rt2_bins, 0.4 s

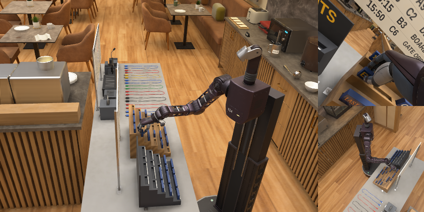R 480 -412 200, 24 -13 -96, 85 -45 27, 11, tips 13 26 105, 20 49 106, 5 50 105, -8 34 55, -18 32 50. Base. Camera 1283 876 1379, -49 -68 -54, -83 56 4

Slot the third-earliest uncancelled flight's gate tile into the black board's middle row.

0 128 128 135 128 128 128 255 129 134 125 128 126 128 128 126 127 128 128 125 129 128 126 128 128 128
